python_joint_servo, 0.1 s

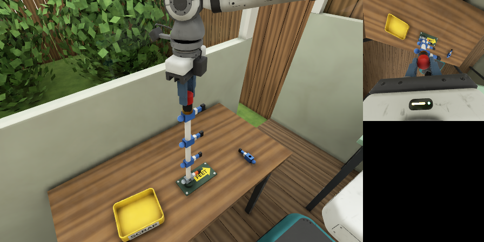R joints -42 34 66 0 79 -166, 526 420 454, 0 0 -100, 47 -88 0, 31. Torso joints 529. Camera 174 643 751, 64 -37 -68, -52 -85 -3
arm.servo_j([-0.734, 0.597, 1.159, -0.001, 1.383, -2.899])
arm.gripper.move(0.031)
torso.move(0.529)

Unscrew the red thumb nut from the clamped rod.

arm.servo_j([-0.738, 0.598, 1.150, -0.007, 1.396, -2.899])
arm.gripper.move(0.001)
